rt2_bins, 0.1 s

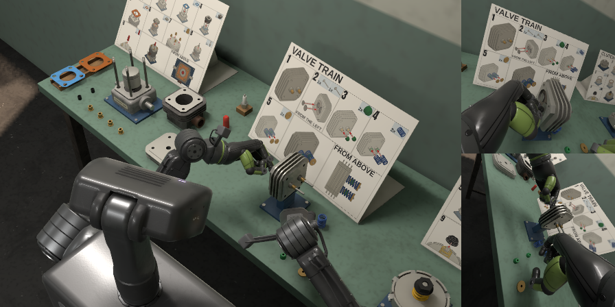R 434 -19 75, 18 -8 -98, 74 67 8, 16, tips 17 25 106, 17 68 108, 6 44 75, -10 40 66, -21 39 60. L 542 126 116, 13 -82 -56, -99 -16 1, 0, tips 21 -44 80, 17 -47 124, 6 -44 74, -10 -40 66, -22 -39 60. Base. Camera -231 -403 1127, 53 46 -71, 65 -76 0

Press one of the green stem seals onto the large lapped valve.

0 128 132 119 118 124 132 212 128 128 128 128 128 128 128 128 128 128 128 128 128 128 128 128 128 128 128 128 128 255 128 128 128 128 128 128 128 128 128 128 128 128 128 128 128 128 128 128
